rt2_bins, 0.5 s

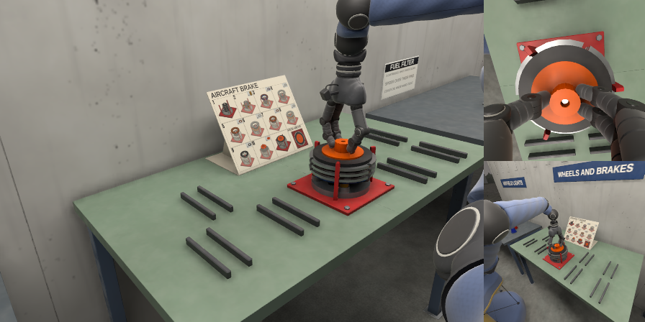R 336 -681 139, 0 0 -100, 76 -65 0, 36, tips 0 -30 176, 15 25 178, -15 30 178. Base. Camera 243 291 513, 34 -85 -41, -94 -35 -4

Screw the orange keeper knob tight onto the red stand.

0 128 128 128 128 128 128 152 128 119 128 128 140 128 128 135 128 128 128 128
